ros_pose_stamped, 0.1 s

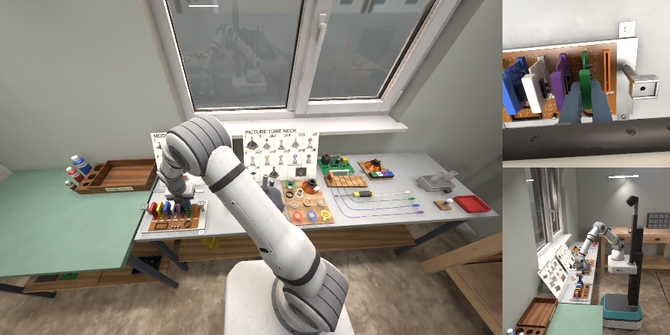R 440 428 81, 1 0 -100, 1 -100 0, 11. Base. Camera 4 146 771, 69 -4 -72, -5 -100 0
pose: {position: {x: 0.4402, y: 0.4278, z: 0.0809}, orientation: {x: 1.000, y: 0.007, z: 0.004, w: 0.000}}
gripper: {position: 0.0109}
base: {forward: 0.0000, left: 0.0000, turn_left: 0.000}

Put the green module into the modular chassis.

pose: {position: {x: 0.4403, y: 0.4278, z: 0.0807}, orientation: {x: 1.000, y: 0.007, z: 0.004, w: 0.000}}
gripper: {position: 0.0259}
